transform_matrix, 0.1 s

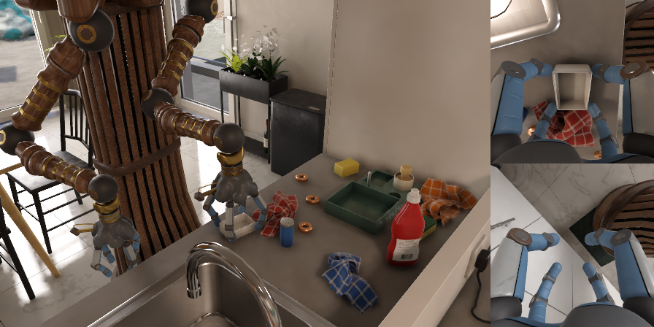R 278 -436 779, 0 0 -100, 0 100 0, 70, tips 0 -45 179, 45 0 179, 0 45 179, -45 0 179. L 587 -218 939, 2 5 -100, -90 -43 -4, 97, tips 0 59 179, 59 0 179, 0 -58 179, -58 0 179. Base. Camera 1223 -991 1686, -54 69 -48, 80 60 -3
right matrix: -1.000 0.000 -0.002 0.278 0.000 1.000 0.002 -0.436 0.002 0.002 -1.000 0.779; gripper: 0.070; thumb: 0.000 -0.045 0.179; index: 0.045 0.000 0.179; middle: 0.000 0.045 0.179; ring: -0.045 0.000 0.179
left matrix: 0.432 -0.902 0.016 0.587 -0.901 -0.431 0.051 -0.218 -0.039 -0.037 -0.999 0.939; gripper: 0.097; thumb: 0.000 0.059 0.179; index: 0.059 0.000 0.179; middle: 0.000 -0.058 0.179; ring: -0.058 0.000 0.179
base: 0.000 0.000 0.000

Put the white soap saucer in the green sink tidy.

right matrix: -1.000 0.000 -0.003 0.278 0.000 1.000 0.001 -0.436 0.003 0.001 -1.000 0.779
left gripper: 0.089; thumb: 0.000 0.054 0.179; index: 0.053 0.000 0.178; middle: 0.000 -0.052 0.178; ring: -0.052 0.000 0.178
